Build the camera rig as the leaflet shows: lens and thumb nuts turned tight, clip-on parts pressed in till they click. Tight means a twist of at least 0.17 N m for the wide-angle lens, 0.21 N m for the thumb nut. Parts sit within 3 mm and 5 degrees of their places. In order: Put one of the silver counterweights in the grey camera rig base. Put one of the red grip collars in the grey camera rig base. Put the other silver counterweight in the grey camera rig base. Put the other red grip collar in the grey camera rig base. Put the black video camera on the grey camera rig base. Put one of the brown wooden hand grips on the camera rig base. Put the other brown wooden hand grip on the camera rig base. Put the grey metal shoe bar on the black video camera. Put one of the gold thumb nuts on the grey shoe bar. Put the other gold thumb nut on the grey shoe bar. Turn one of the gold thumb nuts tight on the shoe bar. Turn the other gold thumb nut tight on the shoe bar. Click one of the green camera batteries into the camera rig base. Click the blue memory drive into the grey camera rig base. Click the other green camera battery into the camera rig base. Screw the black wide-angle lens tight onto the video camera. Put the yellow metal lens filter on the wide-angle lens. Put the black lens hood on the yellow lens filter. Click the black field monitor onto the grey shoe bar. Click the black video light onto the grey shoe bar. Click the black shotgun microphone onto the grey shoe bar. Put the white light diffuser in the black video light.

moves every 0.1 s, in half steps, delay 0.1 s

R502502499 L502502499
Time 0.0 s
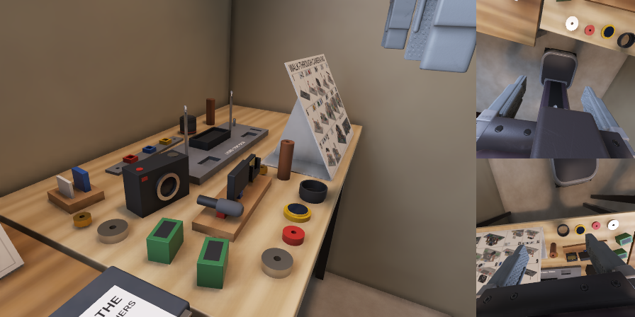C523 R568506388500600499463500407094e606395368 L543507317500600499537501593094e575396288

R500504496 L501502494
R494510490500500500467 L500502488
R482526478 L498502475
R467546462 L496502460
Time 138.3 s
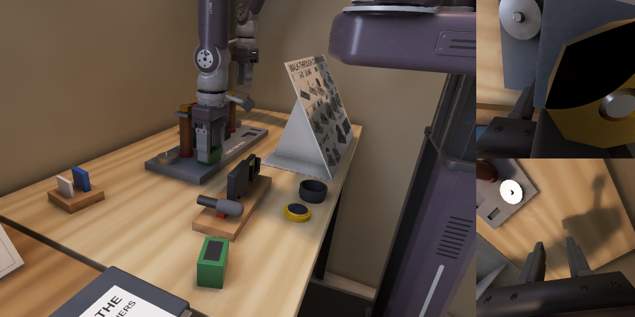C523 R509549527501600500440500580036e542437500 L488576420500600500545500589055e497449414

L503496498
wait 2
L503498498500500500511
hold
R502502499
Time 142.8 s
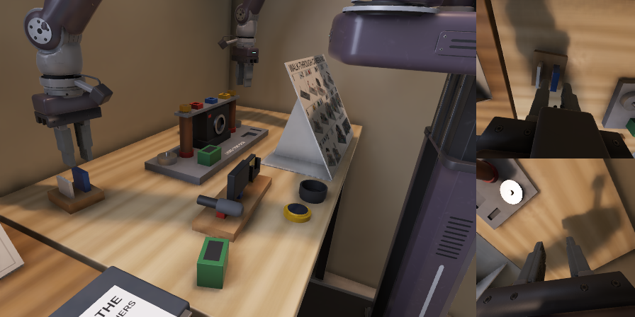C523 R509549527501600500440500580036e542438500 L427567382500600499557500582023e477462378

L502532499
L503518501
hold
L500500500
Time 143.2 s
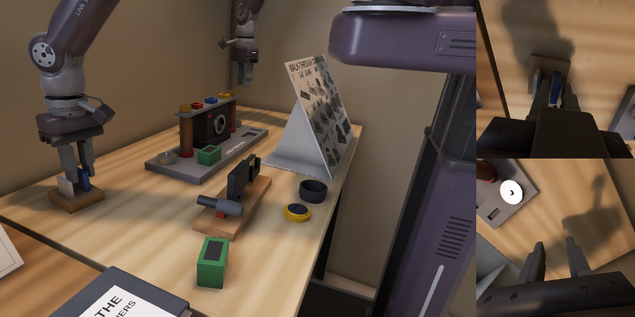C523 R509549527501600500440500580036e542437500 L427574382500600499556500583023e477469378

hold
hold
L503500501500500500477
hold
L502502499
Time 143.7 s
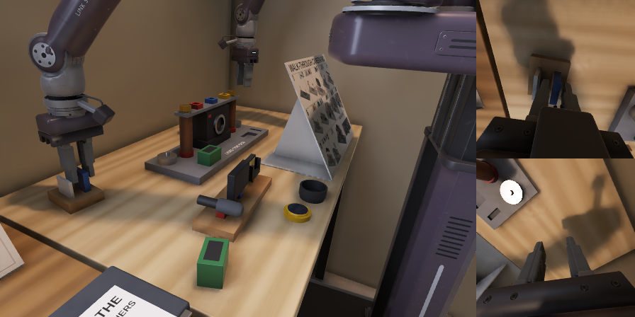C523 R509549527501600500440500580036e542438500 L427574382500600499556500583017e477469378

hold
hold
hold
L502496499
L503486501
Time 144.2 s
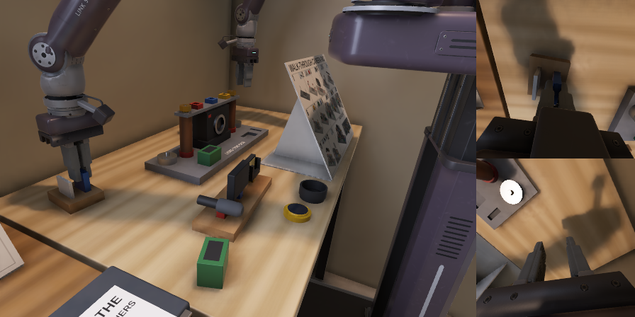C523 R509549527501600500440500580036e542438500 L427574382500600500556500583011e477469378

L504464502
L509442506
L527426528
L548420550501498497500
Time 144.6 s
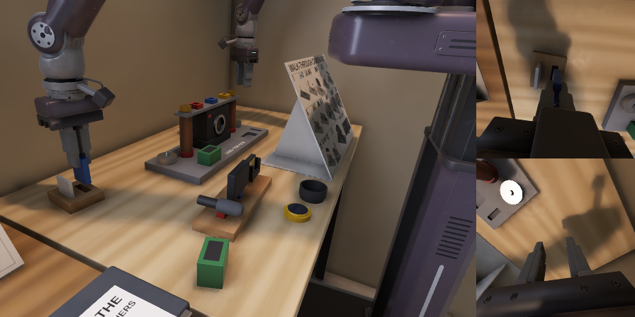C523 R509549527501600500440500580036e542437500 L428565384500600500556501583011e477461379

L564420568501496497500
L571424578
L577430584501498497500
L580436586501498497500
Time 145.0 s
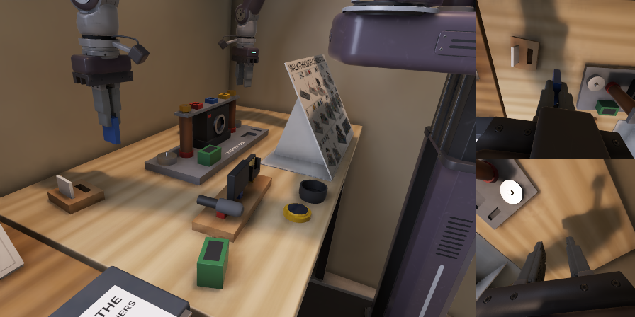C523 R509549527501600500440500580036e542438500 L441548398500600500555501584011e484440387

L581440588501496497500
L580446589501496497500
L583450590
L584454592501498497500
